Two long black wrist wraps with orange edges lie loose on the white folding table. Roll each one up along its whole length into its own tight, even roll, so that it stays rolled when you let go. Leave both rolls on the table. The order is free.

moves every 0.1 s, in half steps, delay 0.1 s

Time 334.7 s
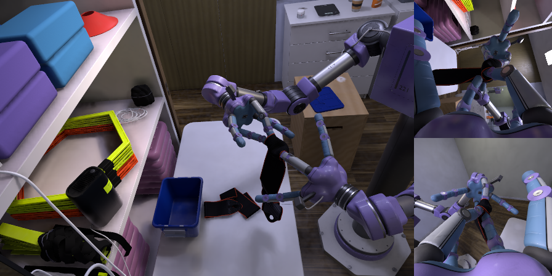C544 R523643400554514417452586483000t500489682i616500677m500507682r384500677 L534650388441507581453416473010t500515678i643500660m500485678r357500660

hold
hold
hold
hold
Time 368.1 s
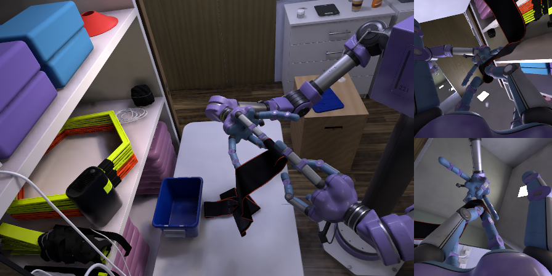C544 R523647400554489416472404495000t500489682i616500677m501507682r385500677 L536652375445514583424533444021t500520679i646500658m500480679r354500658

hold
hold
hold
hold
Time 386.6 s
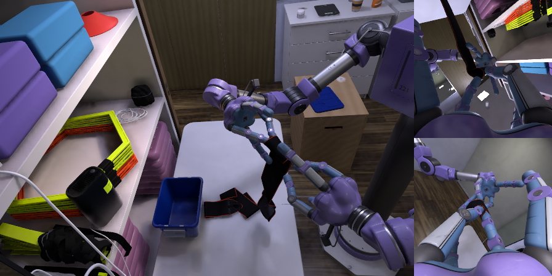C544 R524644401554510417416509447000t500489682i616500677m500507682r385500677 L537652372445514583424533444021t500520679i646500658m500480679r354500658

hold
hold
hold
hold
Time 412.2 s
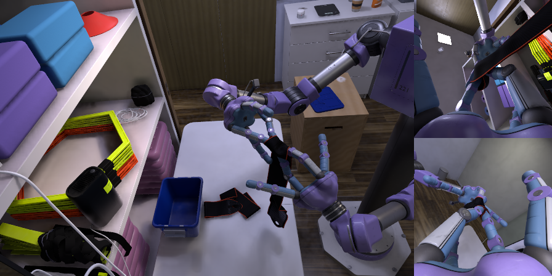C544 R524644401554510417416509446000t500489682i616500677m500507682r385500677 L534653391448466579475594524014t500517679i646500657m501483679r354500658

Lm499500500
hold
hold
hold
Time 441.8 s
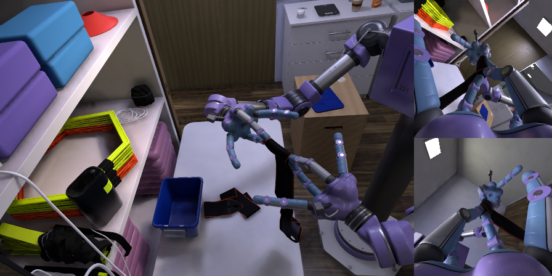C544 R522643400553486417525597500000t500489682i616500677m500507682r385500677 L538645376445492583493401486005t500514678i645500659m500490679r355500658

L502496502437500563500
L502498504428502574500r497500497
L502498504426504580500
L502498504426508582500
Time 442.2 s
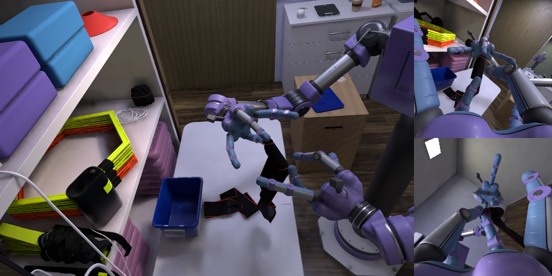C544 R522644400553486417525597500000t500489682i616500677m500507682r385500677 L539646376446504584537411528020t500520679i646500658m500480678r357500660

L502498502430510582500
L502500502438512581500
L504500504444514579500
L504500504446514578500
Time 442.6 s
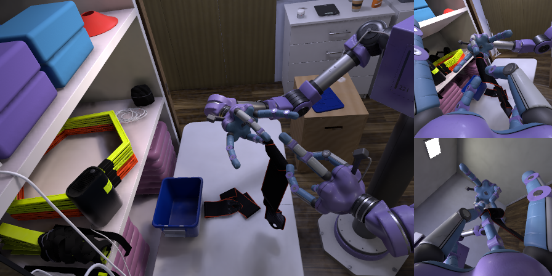C544 R522643400553486417525597500000t500489682i616500677m500507682r385500677 L539646376445513583574462555020t500520679i646500657m500480678r356500660

L502500504446514580500
L502500502446514580500
L502500502448514578500
L504500502448514578500
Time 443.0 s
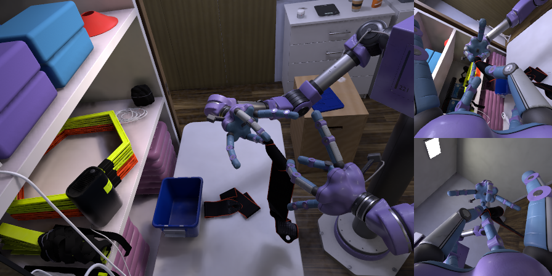C544 R522643400553486417525597500000t500489682i616500677m500507682r385500677 L540646377446514583579541545020t500520679i646500657m500480678r356500659

L504500504448514580500
L502500504448514580500
L502502504448512578500
L502502502446512578500
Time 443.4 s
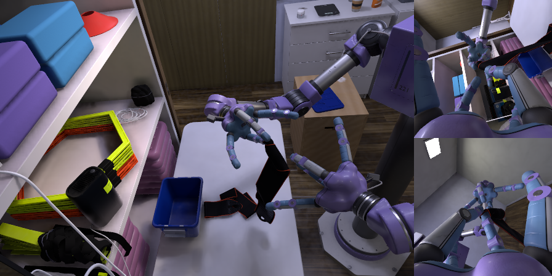C544 R522643400553486417525597500000t500489682i616500677m500507682r385500677 L541646378446514583542590512020t500520679i646500657m500480678r356500659

L502500502446514580500
L502500502446514580500
L502500504448514578500
L504500504448514578500
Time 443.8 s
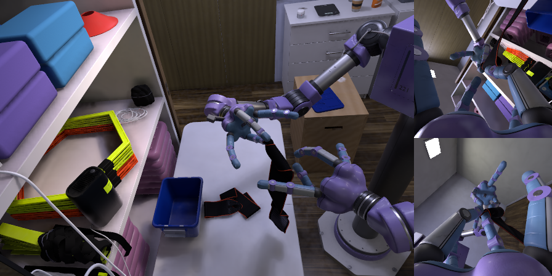C544 R522644400553486417525597500000t500489682i616500677m500507682r385500677 L541646378446514583484595473020t500520679i646500657m500480678r356500659

L504500502448514580500
L504500502448512580500
L502500502454512572500
L500500502461510559500
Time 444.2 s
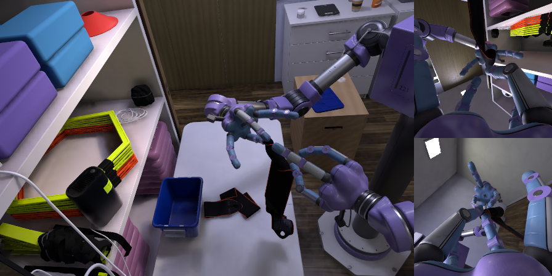C544 R522643400553486417525597500000t500489682i616500677m500507682r385500677 L542646379446514583434554448020t500520679i646500657m500480678r356500659

L500500502473506538500
hold
L500500500498500502500
hold
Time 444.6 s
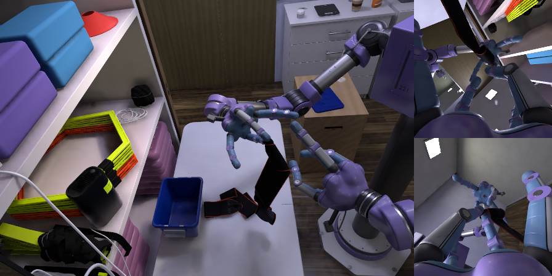C544 R522643400553486417525597500000t500489682i616500677m500507682r385500677 L542646379446514583420520444020t500520679i646500657m500480678r356500659

hold
hold
hold
hold
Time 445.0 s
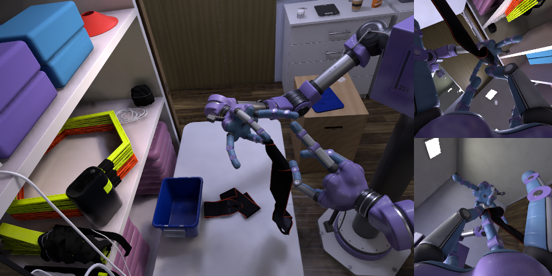C544 R522643400553486417525597500000t500489682i616500677m500507682r385500677 L542646379446514583420520444020t500520679i646500657m500480678r356500659

hold
hold
hold
hold
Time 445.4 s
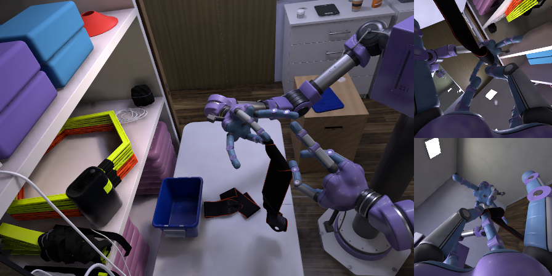C544 R522643400553486417525597500000t500489682i616500677m500507682r385500677 L542646379446514583420520444020t500520679i646500657m500480678r356500659

hold
hold
hold
hold
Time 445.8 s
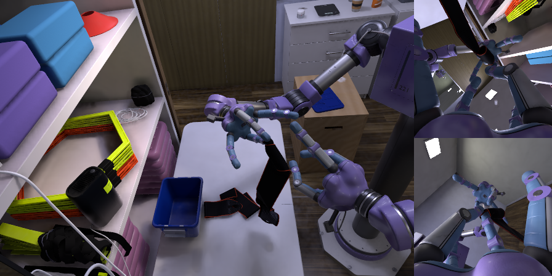C544 R522643400553486417525597500000t500489682i616500677m500507682r385500677 L542646379446514583420520444020t500520679i646500657m500480678r356500659

hold
hold
hold
hold
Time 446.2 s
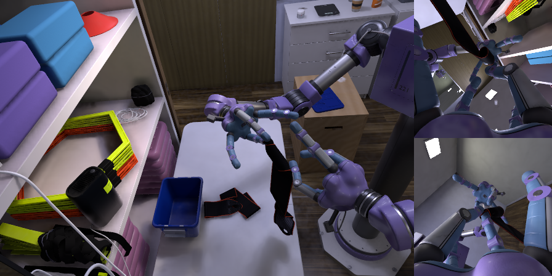C544 R522643400553486417525597500000t500489682i616500677m500507682r385500677 L542646379446514583420520444020t500520679i646500657m500480678r356500659

hold
hold
hold
hold
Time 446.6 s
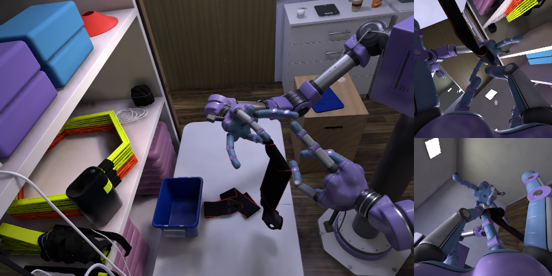C544 R522643400553486417525597500000t500489682i616500677m500507682r385500677 L542646379446514583420520444020t500520679i646500657m500480678r356500659

hold
hold
hold
hold
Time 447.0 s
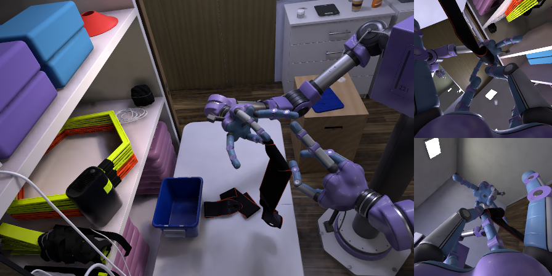C544 R522643400553486417525597500000t500489682i616500677m500507682r385500677 L542646379446514583420520444020t500520679i646500657m500480678r356500659

hold
hold
hold
hold
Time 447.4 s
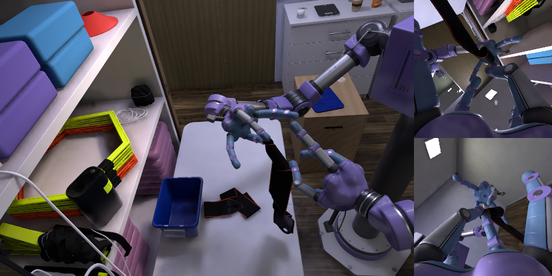C544 R522643400553486417525597500000t500489682i616500677m500507682r385500677 L542646379446514583420520444020t500520679i646500657m500480678r356500659

hold
hold
hold
hold
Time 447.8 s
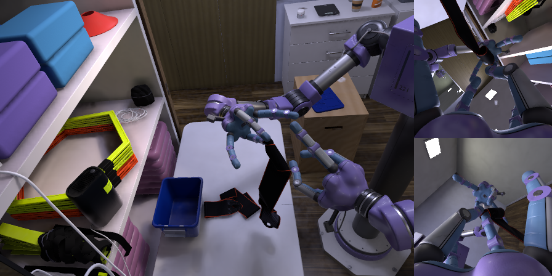C544 R522643400553486417525597500000t500489682i616500677m500507682r385500677 L542646379446514583420520444020t500520679i646500657m500480678r356500659

hold
hold
hold
hold
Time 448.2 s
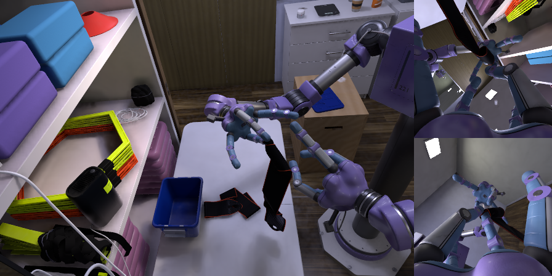C544 R522643400553486417525597500000t500489682i616500677m500507682r385500677 L542646379446514583420520444020t500520679i646500657m500480678r356500659

hold
hold
hold
hold
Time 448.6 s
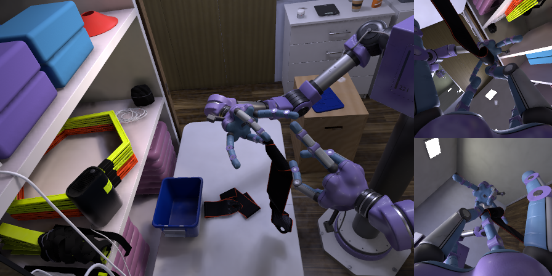C544 R522643400553486417525597500000t500489682i616500677m500507682r385500677 L542646379446514583420520444020t500520679i646500657m500480678r356500659

hold
hold
hold
hold
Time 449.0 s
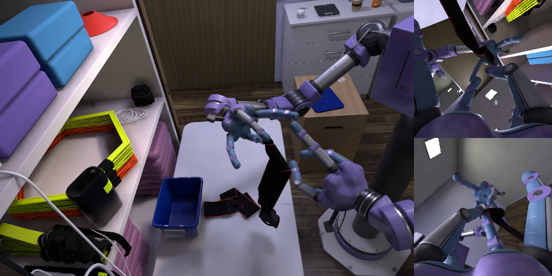C544 R522643400553486417525597500000t500489682i616500677m500507682r385500677 L542646379446514583420520444020t500520679i646500657m500480678r356500659

hold
hold
hold
hold
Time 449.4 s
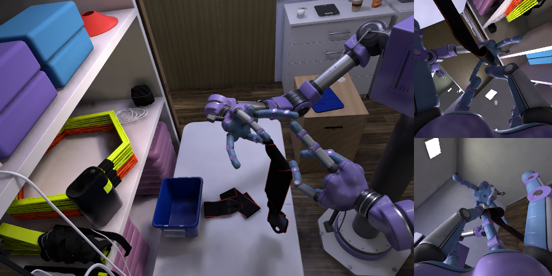C544 R522643400553486417525597500000t500489682i616500677m500507682r385500677 L542646379446514583420520444020t500520679i646500657m500480678r356500659

hold
hold
hold
hold
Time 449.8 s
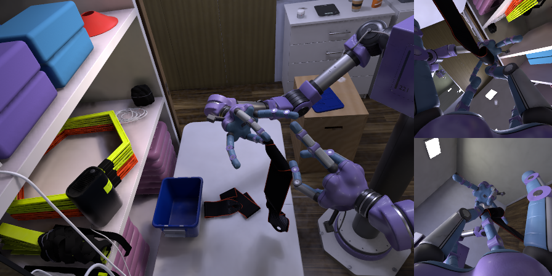C544 R522643400553486417525597500000t500489682i616500677m500507682r385500677 L542646379446514583420520444020t500520679i646500657m500480678r356500659

hold
hold
hold
hold
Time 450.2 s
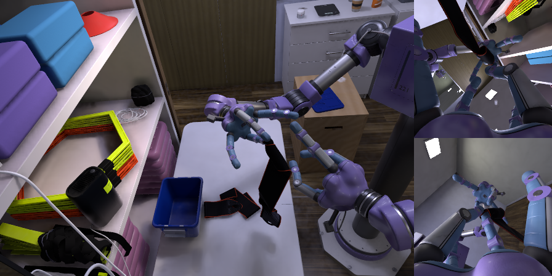C544 R522643400553486417525597500000t500489682i616500677m500507682r385500677 L542646379446514583420520444020t500520679i646500657m500480678r356500659

hold
hold
hold
hold
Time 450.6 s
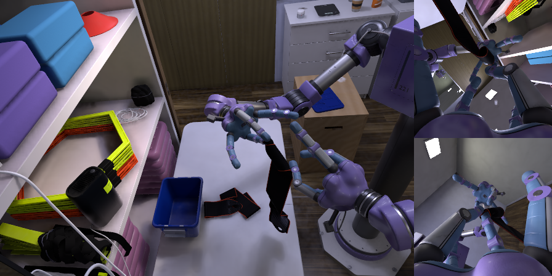C544 R522643400553486417525597500000t500489682i616500677m500507682r385500677 L542646379446514583420520444020t500520679i646500657m500480678r356500659

hold
hold
hold
hold
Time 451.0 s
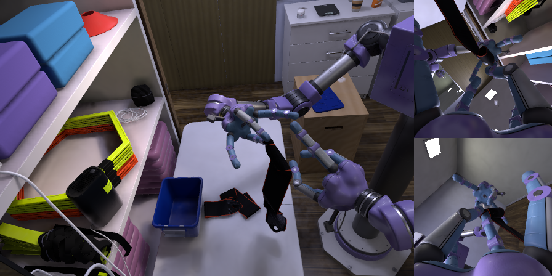C544 R522643400553486417525597500000t500489682i616500677m500507682r385500677 L542646379446514583420520444020t500520679i646500657m500480678r356500659

hold
hold
hold
hold
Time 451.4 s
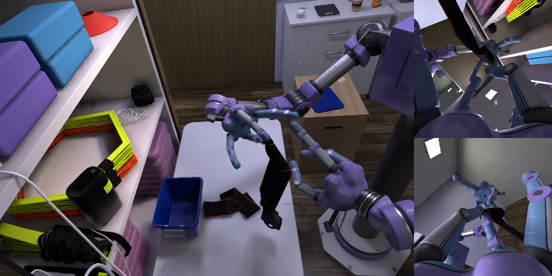C544 R522643400553486417525597500000t500489682i616500677m500507682r385500677 L542646379446514583420520444020t500520679i646500657m500480678r356500659

hold
hold
hold
hold
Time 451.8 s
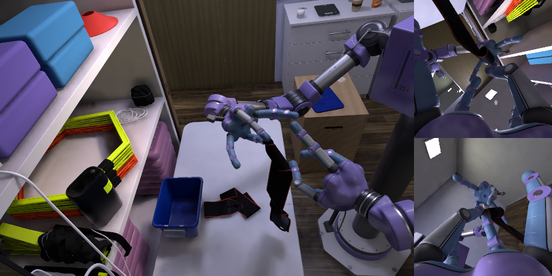C544 R522643400553486417525597500000t500489682i616500677m500507682r385500677 L542646379446514583420520444020t500520679i646500657m500480678r356500659

hold
hold
hold
hold
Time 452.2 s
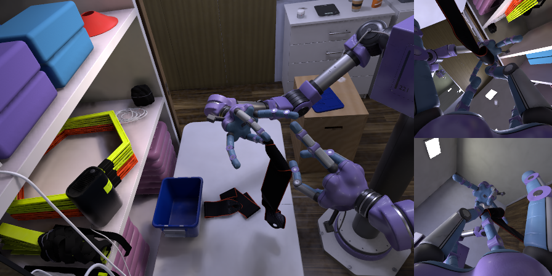C544 R522643400553486417525597500000t500489682i616500677m500507682r385500677 L542646379446514583420520444020t500520679i646500657m500480678r356500659

hold
hold
hold
hold
